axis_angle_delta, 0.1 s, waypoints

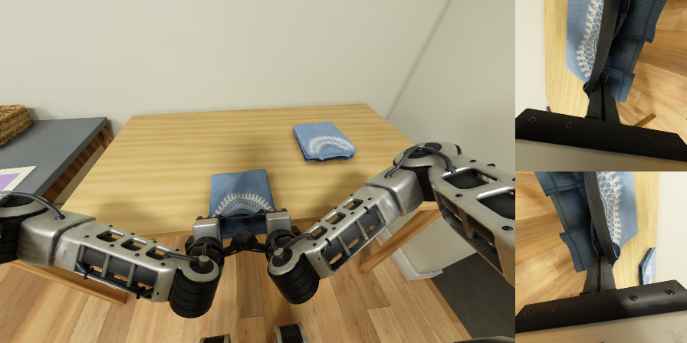R 371 -77 819, 80 -1 -60, 60 -1 80, 2. L 374 66 818, 80 -2 -60, -60 0 -80, 2. Base. Head -7 45. Camera 121 -10 1253, 71 -9 -70, -12 -99 0

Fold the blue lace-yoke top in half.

right position: -0.2 0.0 -0.1; rotation: -0.25 -0.97 -0.02 1.4; gripper: 0.0
left position: -0.2 0.2 -0.1; rotation: 0.12 -0.99 0.00 2.1; gripper: 0.0
base: 0.0 0.0 0.0
head: -0.2 0.0
